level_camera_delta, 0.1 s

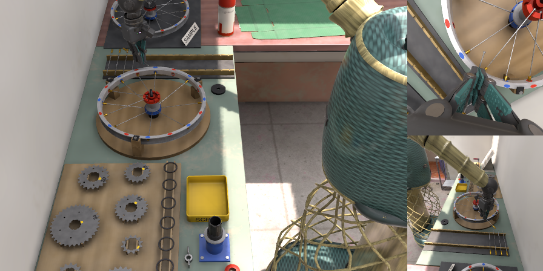R -238 996 1372, 4 100 -5, -76 0 -65, 1. Base. Camera 1130, 0 72 70, 100 0 0

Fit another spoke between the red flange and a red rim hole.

R508494454497458496499 B500500500
